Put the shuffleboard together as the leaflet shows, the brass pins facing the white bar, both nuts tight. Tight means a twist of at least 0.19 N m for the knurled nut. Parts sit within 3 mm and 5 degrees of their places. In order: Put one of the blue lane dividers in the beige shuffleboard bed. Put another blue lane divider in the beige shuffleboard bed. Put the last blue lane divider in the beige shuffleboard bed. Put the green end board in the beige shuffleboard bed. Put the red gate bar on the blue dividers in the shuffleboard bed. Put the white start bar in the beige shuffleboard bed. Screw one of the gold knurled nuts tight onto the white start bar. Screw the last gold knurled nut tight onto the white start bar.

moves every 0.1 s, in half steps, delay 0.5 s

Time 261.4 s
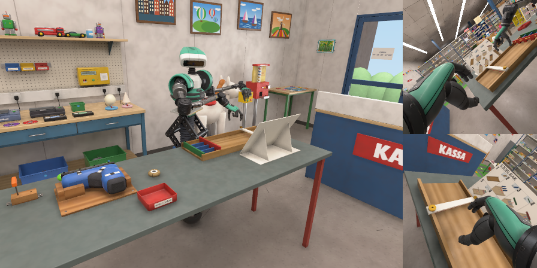C519 R567634725514599508595488472073t515503625i524591625m507590626r490540566l479539559e472597672 L605613833510582444486557581050t515486624i524421625m506421625r490460566l479461559e523609902

done
